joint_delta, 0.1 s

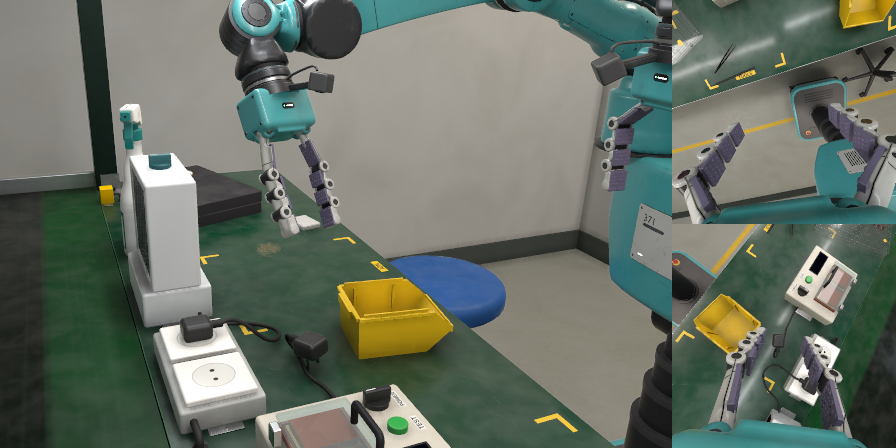R joints -6 70 102 30 97 -108, 736 26 204, -17 48 -86, 91 42 5, 54. L joints 10 6 129 0 90 -10, 418 245 263, 0 0 -100, 0 -100 0, 116. Torso joints 187. Camera 953 758 478, -31 -89 -35, -95 32 3

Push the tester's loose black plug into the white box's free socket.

R497534473504508468500
